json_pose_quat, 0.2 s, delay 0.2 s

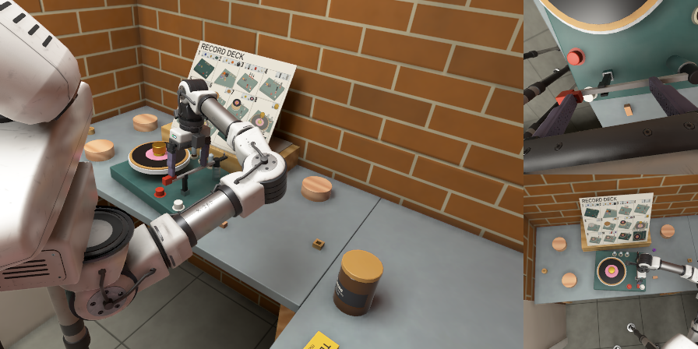R 412 471 142, -9 -6 -99, 80 58 -11, 108. Base. Camera 370 -495 719, 23 82 -52, 97 -22 8
{"arm": {"position": [0.412, 0.471, 0.142], "rotation": [0.027, -0.453, -0.890, 0.047], "gripper": 0.108}, "base": [0.000, 0.000, 0.000]}

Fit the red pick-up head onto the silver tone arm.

{"arm": {"position": [0.413, 0.470, 0.122], "rotation": [0.019, -0.454, -0.890, 0.032]}, "base": [0.000, 0.000, 0.001]}
